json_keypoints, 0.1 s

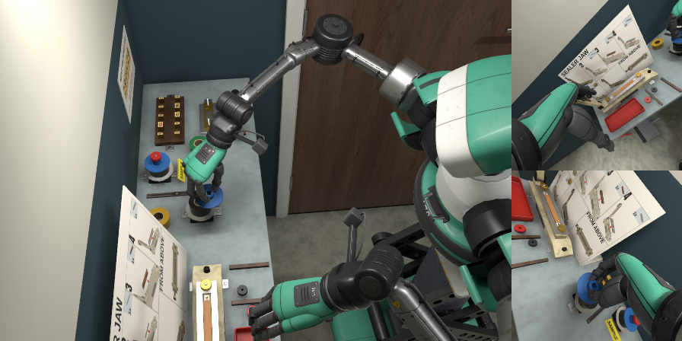R 595 -158 139, 1 0 -100, 83 56 1, 16, tips 15 28 125, 24 58 126, 6 59 125, -10 42 56, -22 41 51. L 481 228 299, 0 0 -100, -99 16 0, 96, tips 15 12 123, 21 -106 124, 4 -106 125, -13 -107 122, -28 -104 102. Camera 589 537 1115, -9 -60 -79, -99 16 0
{"right": {"points": [594.1, -158.6, 258.6, 580.1, -168.1, 138.5, 609.6, -148.1, 138.8], "thumb": [14.9, 28.1, 124.6], "index": [24.4, 58.2, 126.2], "middle": [5.6, 59.2, 125.1], "ring": [-10.2, 41.8, 56.3], "little": [-21.7, 41.1, 51.0]}, "left": {"points": [481.1, 228.0, 419.3, 424.0, 237.3, 299.2, 538.5, 218.4, 299.4], "thumb": [15.1, 12.0, 123.1], "index": [21.1, -105.7, 124.2], "middle": [4.0, -106.2, 125.3], "ring": [-12.5, -106.9, 121.5], "little": [-28.1, -104.4, 102.2]}}

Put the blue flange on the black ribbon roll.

{"right": {"points": [610.6, -184.5, 257.2, 604.6, -191.2, 137.1, 620.0, -176.9, 137.4], "thumb": [17.7, 49.7, 117.7], "index": [21.6, 45.5, 121.4], "middle": [5.4, 50.3, 121.1], "ring": [-10.6, 43.0, 55.8], "little": [-21.6, 42.1, 51.0]}, "left": {"points": [481.0, 228.0, 418.9, 423.9, 237.4, 298.8, 538.4, 218.5, 299.0]}}
